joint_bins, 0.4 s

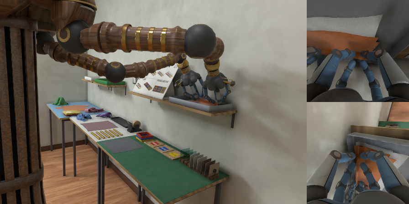R joints 60 89 -93 94 74 -58 -93, 860 -389 445, 52 9 -85, -59 76 -29, 29, tips 0 -24 179, 24 0 179, 0 24 179, -24 0 179. L joints -59 70 58 65 -48 -77 -47, 875 -231 446, 50 -18 -85, -49 75 -45, 28, tips 0 24 179, 24 0 179, 0 -23 179, -23 0 179. Torso joints 460. Base. Camera -209 -1042 627, 65 74 -17, 76 -65 5

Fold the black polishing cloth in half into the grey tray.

128 128 129 128 129 127 128 37 128 128 128 128 128 128 128 128 128 128 128 128 128 128 128 128 128 128 128 37 128 128 128 128 128 128 128 128 128 128 128 128 128 128 128 128
